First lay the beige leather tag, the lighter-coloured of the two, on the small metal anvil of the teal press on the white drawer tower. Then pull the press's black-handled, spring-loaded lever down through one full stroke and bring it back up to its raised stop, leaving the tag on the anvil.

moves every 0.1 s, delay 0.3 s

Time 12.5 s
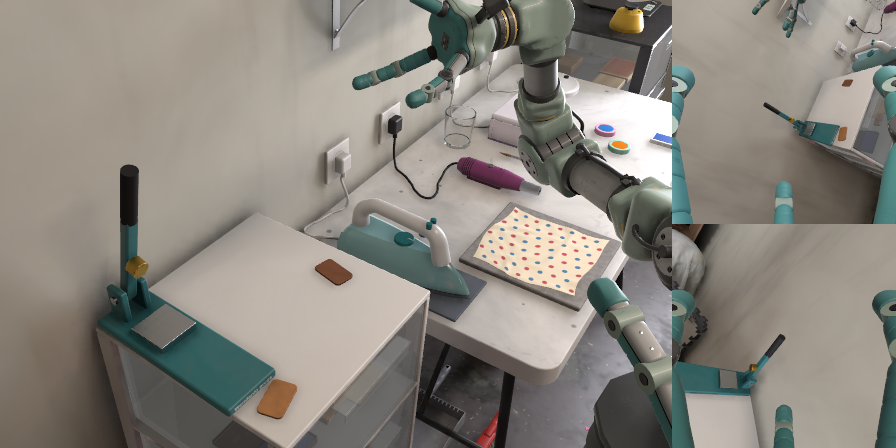C536 R516584451411507455455475586143t500418647i571541647m429541647e591643497 L545589325471507595588542524142t500582647i571459647m429459647e564651247

R502498499 L502499499
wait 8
R500500499t500501500i499500500m501500500
R496507498499501499500t500509500i492496500m508496500
R490515498496503497500t500512500i490494500m510494500
R484524499492506494500t500511500i491494500m509494500 L501499499
R480529502489509491500t500508499i491495499m509495499
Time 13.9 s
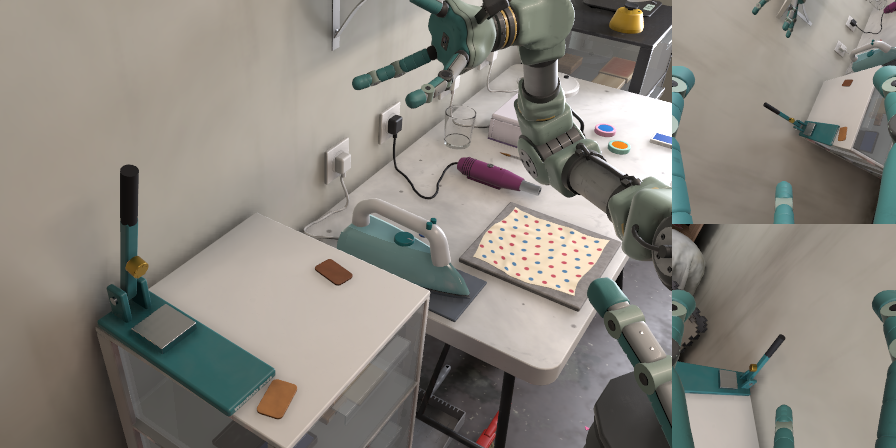C536 R515585451411507455455475586143t500420647i569540647m431540647e591643497 L545589325471507595588542524142t500582647i571459647m429459647e564651247

R479533504486510488500t500506500i491495500m509495500
R479535505485512487500t500505500i491495500m509495500
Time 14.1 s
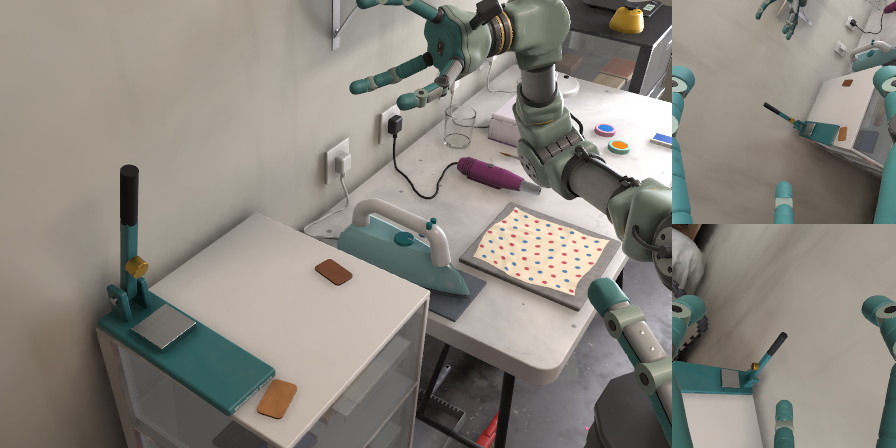C536 R512589451410508458457481589124t500430647i560535647m440535647e591645497 L545589325471507595588542524142t500582647i571459647m429459647e564651247

R479536505484512486500t500506500i490494500m510494500
R480537504484513486500t500507500i490494500m510494500
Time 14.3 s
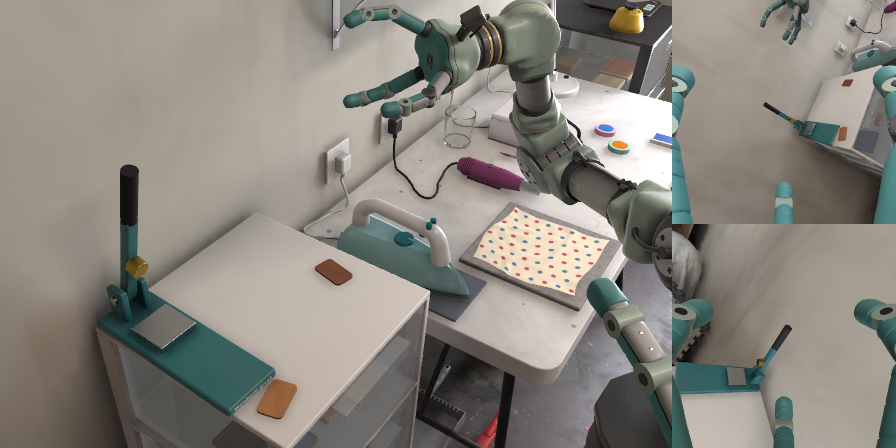C536 R508595452408511463462491592113t500434647i555532647m445532647e591647496 L545589325471507595588542524142t500582647i571459647m429459647e564651247

R481538503483513486500t500508500i490494500m510494500
R482538503483513486500t500508500i490494499m510494499
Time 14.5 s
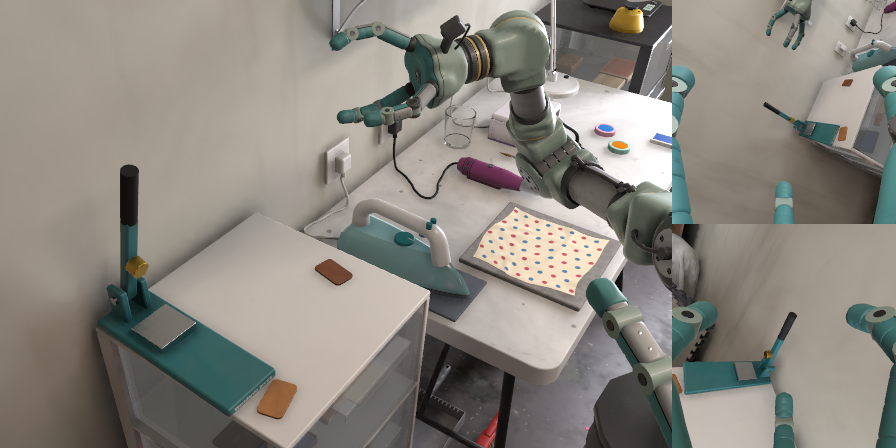C536 R504601453407516468468502595102t500438647i549529647m451529647e591649496 L545589325471507595588542524142t500582647i571459647m429459647e564651247

R483539501483513486500t500508500i490494495m510494495
R483539500484513486500t500508500i490494491m510494491
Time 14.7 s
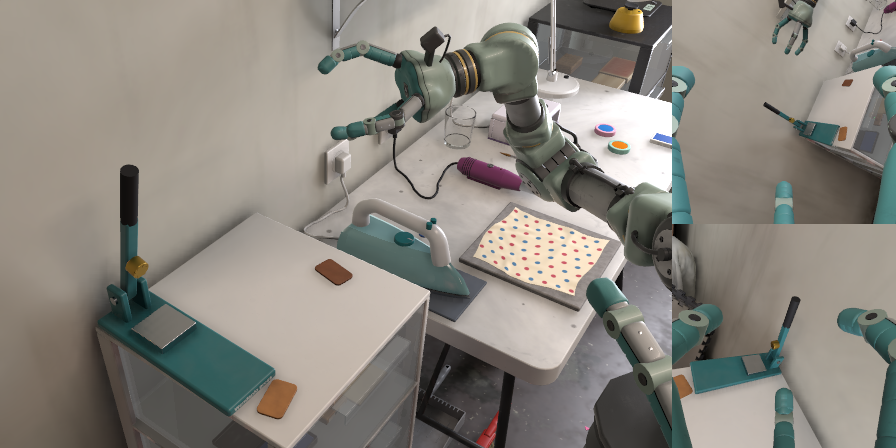C536 R502606453406519472473510596093t500441647i545526647m455526647e591650496 L545589325471507595588542524142t500582647i571459647m429459647e564651247

R484539499484512486500t500508500i494497494m506497494
R485539498484512486500t500511495i496498494m504498494
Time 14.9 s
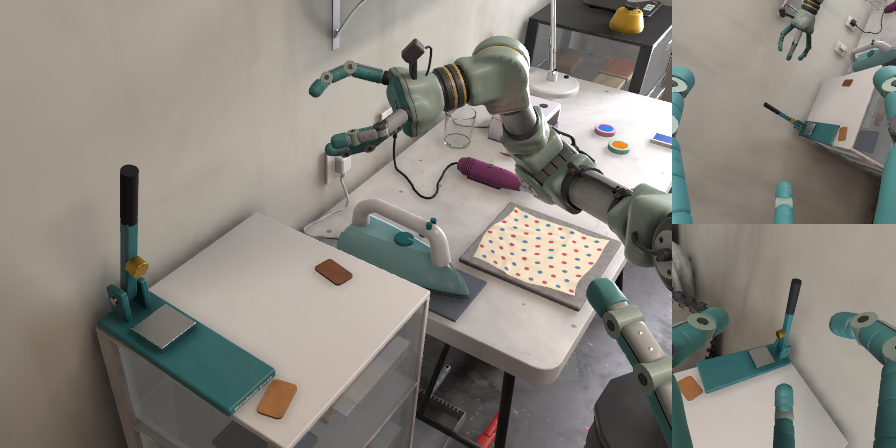C536 R498614454406525477483524596076t500447647i537521644m463521644e591651495 L545589325471507595588542524142t500582647i571459647m429459647e564651247

R487539497483513486500t500512492i498499496m502499496
R488539495483513486500t500511491i498499498m501499498
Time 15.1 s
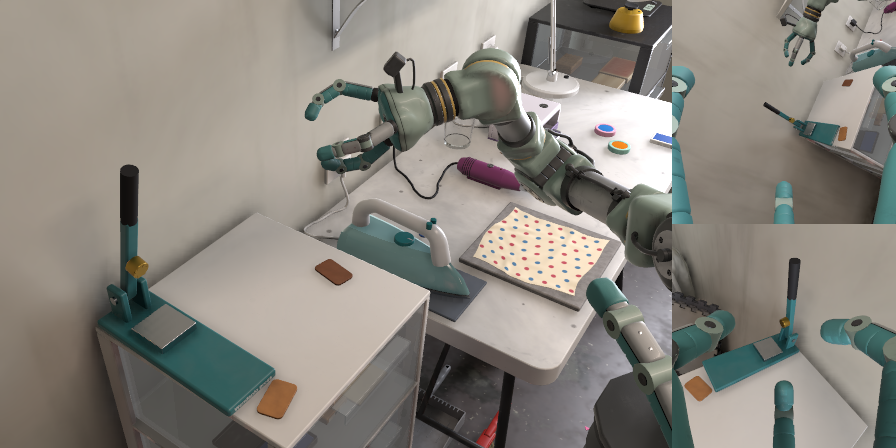C536 R496619454406529480490531594068t500451647i533519640m467519640e591652495 L545589325471507595588542524142t500582647i571459647m429459647e564651247

R489539493483513486500t500507500i492495496m508495496
R490538492484513486500t500498502i499500500m501500500
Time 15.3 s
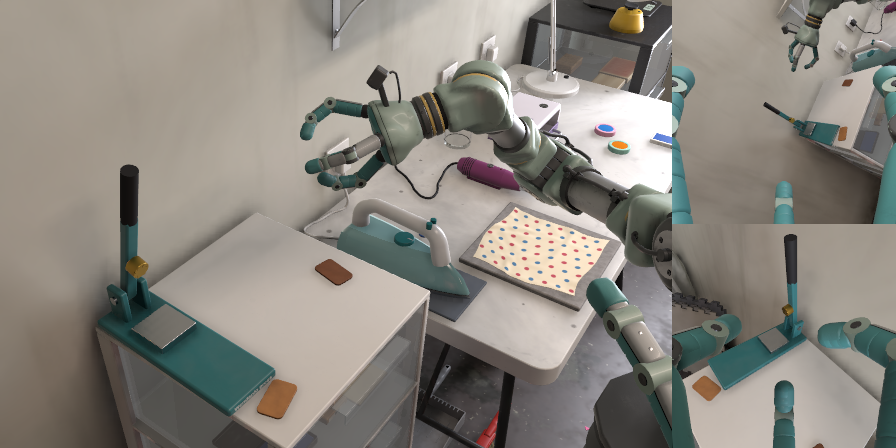C536 R493626454408535484499540592060t500459643i531518637m469518637e590651495 L545589325471507595588542524142t500582647i571459647m429459647e564651247

R491538490484513485500t500501497i501500500
R491538489484512486500t500504497i497498499m503498499e485498496
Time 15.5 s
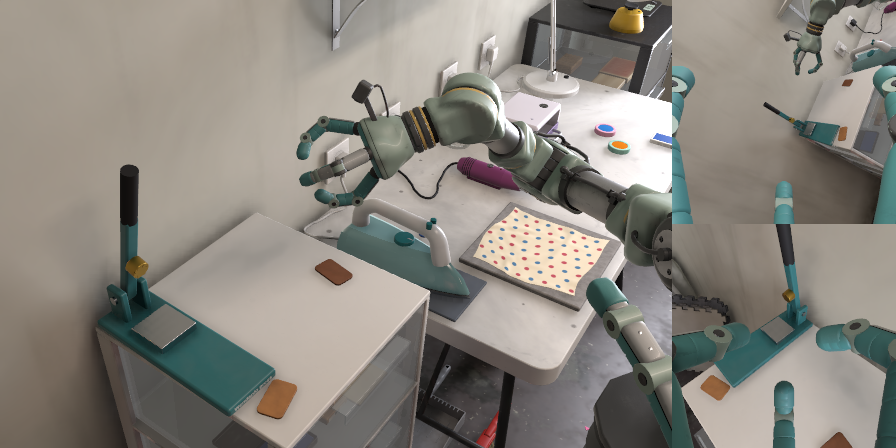C536 R491633453410541486509549587054t500464639i530517636m470517636e589651495 L545589325471507595588542524142t500582647i571459647m429459647e564651247

R492537487483512486500t500501497i502501500m498501500e482505493
R493537486483512486500t500500498
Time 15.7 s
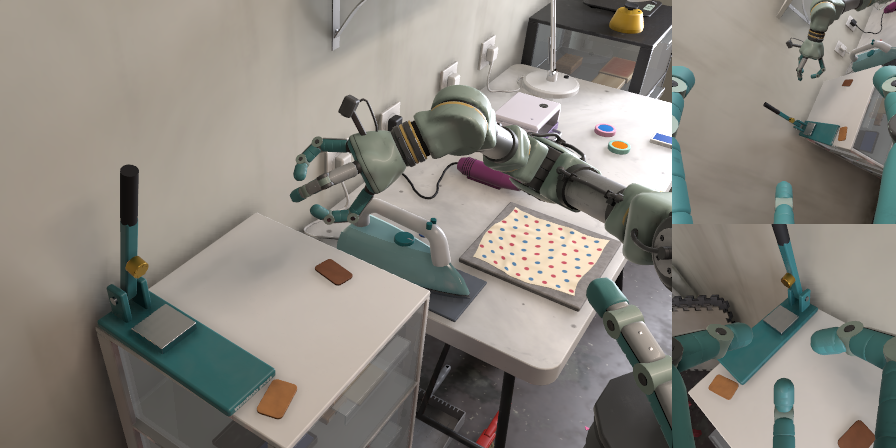C536 R489639452412547489519555581053t500463641i528517636m472517636e587650495 L545589325471507595588542524142t500582647i571459647m429459647e564651247

R494536483483513486500
R495535482484513486500
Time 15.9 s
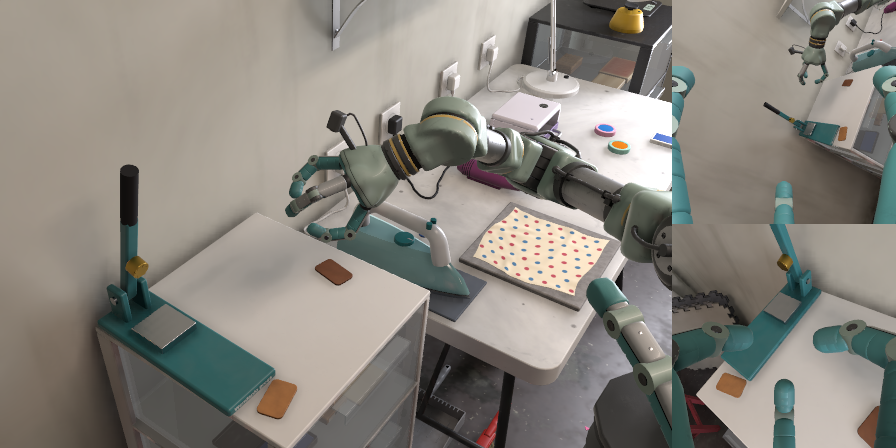C536 R488646450416553490529560574048t500466638i527516635m473516635e585650494 L545589325470507595588542524142t500582647i571459647m429459647e564651247

R496534480484513486500
R496533478484512486500
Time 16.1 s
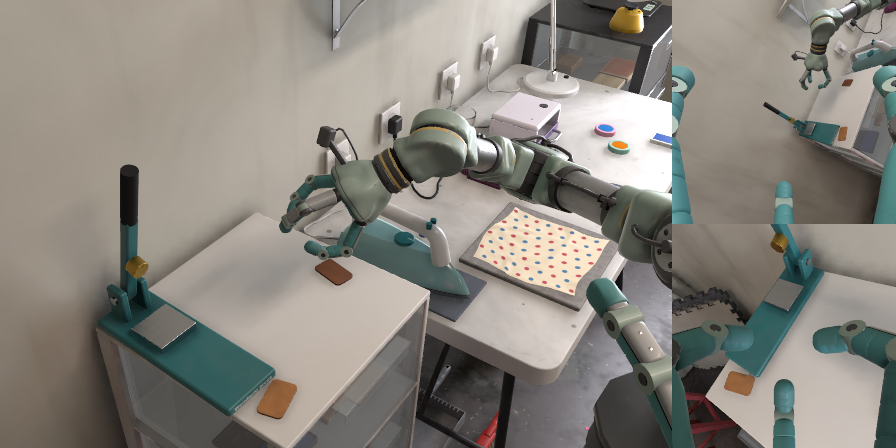C536 R486654447420560491541565564053t500465636i530517636m470517636e582652492 L545589325470507595588542524142t500582647i571459647m429459647e564651247

R497533476483512486500e477515483
R498532475483512486500e479512484
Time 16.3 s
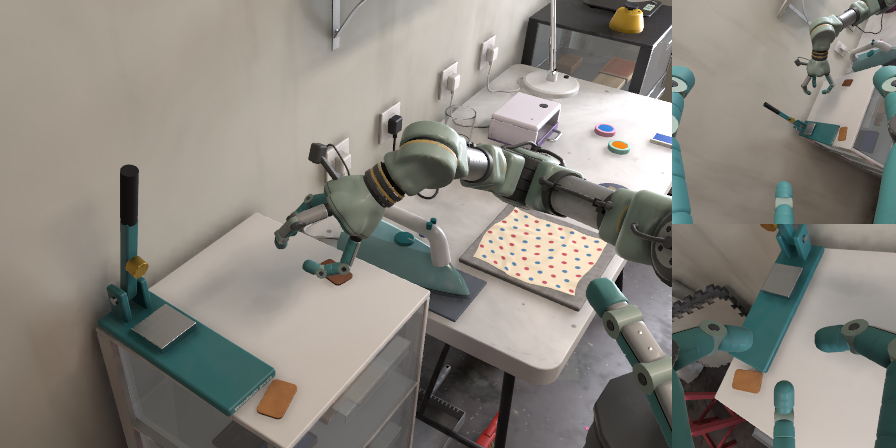C536 R486658445424564491549566557054t500465636i530517636m470517636e578654490 L545589325470507595588542524142t500582647i571459647m429459647e564651247

R499532475484512486500e481508487
R500531475485512487500e483508487
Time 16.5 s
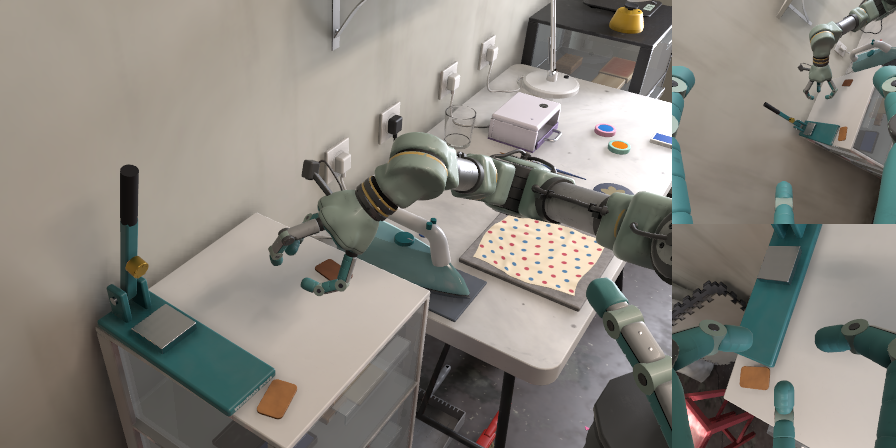C536 R485665440429570489559567545054t500465636i530517636m470517636e575656487 L545589325470507595588542524142t500582647i571459647m429459647e564651247

R498531475487510489500e485507488
R497531476490508491500e487510488
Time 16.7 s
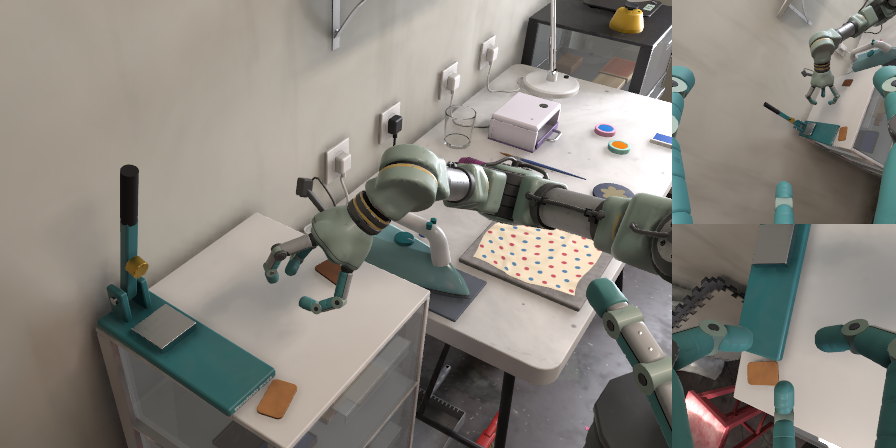C536 R485669437433573488565566537054t500465636i530517636m470517636e572658485 L545589325471507595588542524142t500582647i571459647m429459647e564651247

R496529481493505495500
R497525486
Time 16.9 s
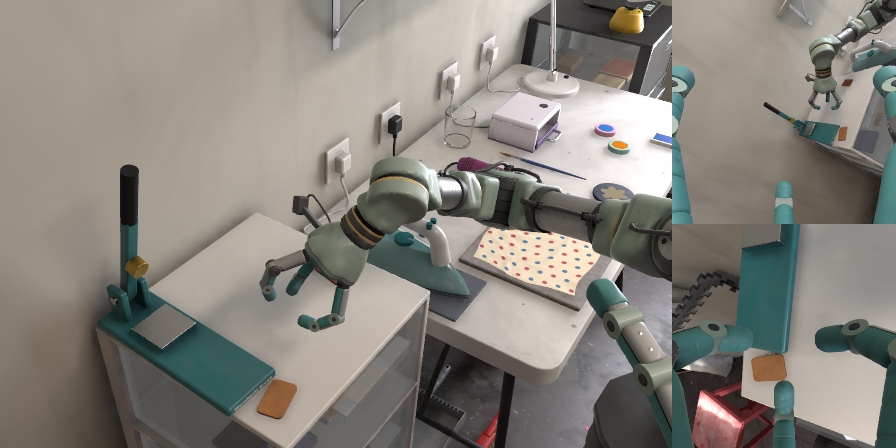C536 R485675433437577486572564527054t500465636i530517636m470517636e569659484 L545589325471507595588542524142t500582647i571459647m429459647e564651247

R499516492
hold
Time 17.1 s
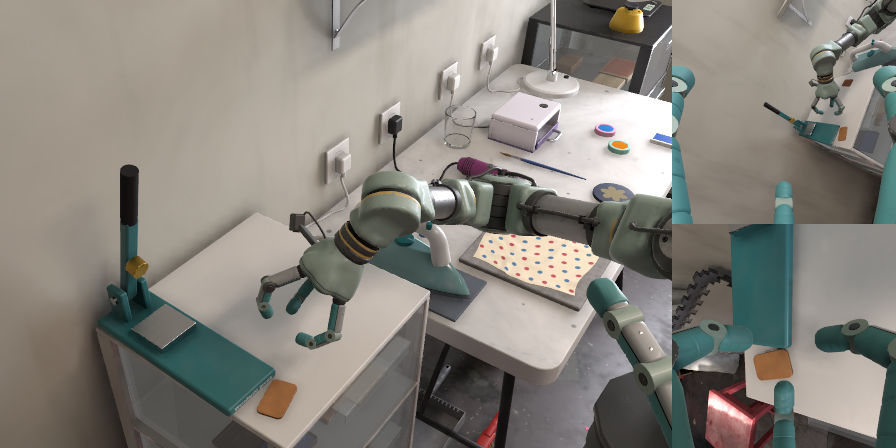C536 R484681429440579484576562521054t500465636i530517636m470517636e568660482 L545589325471507595588542524142t500582647i571459647m429459647e564651247

hold
hold
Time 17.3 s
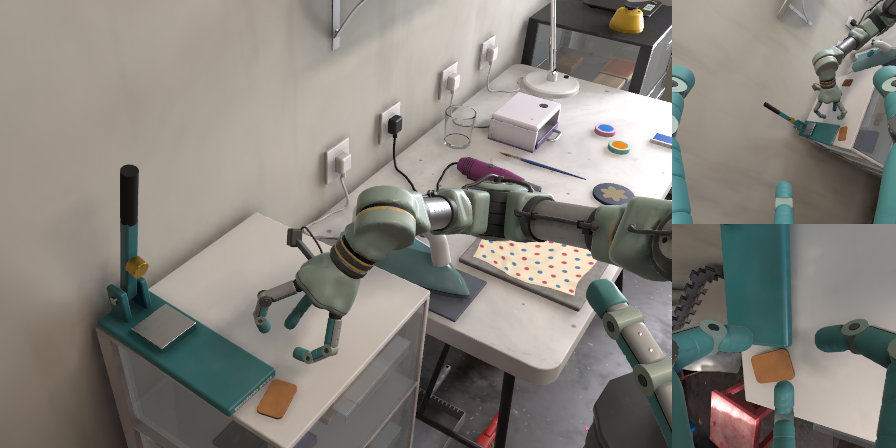C536 R483684428440579484576562520054t500465636i530517636m470517636e568663481 L545589325471507595588542524142t500582647i571459647m429459647e564651247

hold
hold
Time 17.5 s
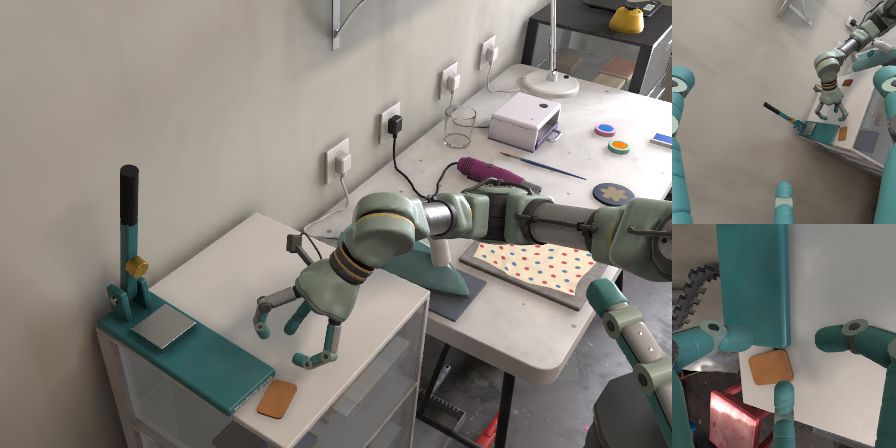C536 R483684428440579484576562520054t500465636i530517636m470517636e568663481 L545589325471507595588542524142t500582647i571459647m429459647e564651247

hold
R501497499
R502497499
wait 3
